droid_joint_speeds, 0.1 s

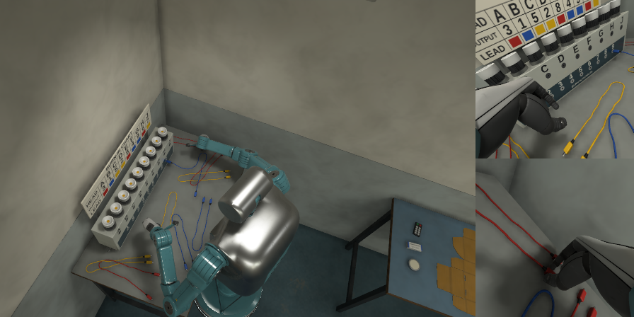R joints 54 27 -51 51 14 -73 85, 609 -392 16, 0 0 -100, 49 -87 0, 3, tips 15 33 124, 16 58 126, 7 43 74. L joints 6 29 -15 135 18 -82 47, 416 186 136, 9 -31 -95, -99 -15 -5, 12, tips 15 -28 124, 15 -66 125, 6 -44 74. Torso joints 349. Base. Camera -113 547 1726, 25 -50 -83, -78 -61 14

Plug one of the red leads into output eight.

[-0.02, 0.04, -0.01, 0.12, 0.02, 0.00, -0.08, 1.00, 0.010, 0.100, -0.034, 0.012, -0.076, -0.037, 0.000, 0.000, -0.021, 0.00, 0.00, 0.00, 0.00, 0.00, 0.00, 0.00, 0.88, 0.000, 0.000, 0.000, 0.000, 0.000, 0.000, 0.000, 0.000, 0.000, 0.000, 0.000, 0.000, 0.00]
